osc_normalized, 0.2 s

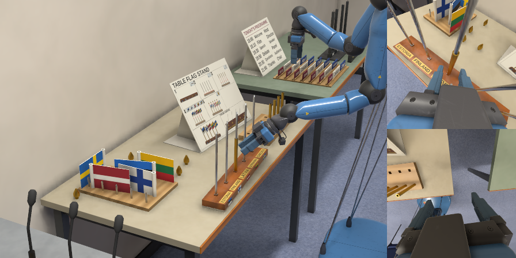R 518 -373 1033, 0 0 -100, 0 -100 0, 94. L 517 434 895, 68 38 -62, 48 -88 0, 40. Base. Camera -108 2367 1865, 36 -84 -40, -92 -39 -1

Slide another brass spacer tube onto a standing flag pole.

[0.000, 0.000, 0.000, 0.000, 0.000, 0.000, -1.00, -0.116, -0.096, 0.041, -0.027, 0.097, -0.014, 0.16, 0.000, 0.000, 0.000]
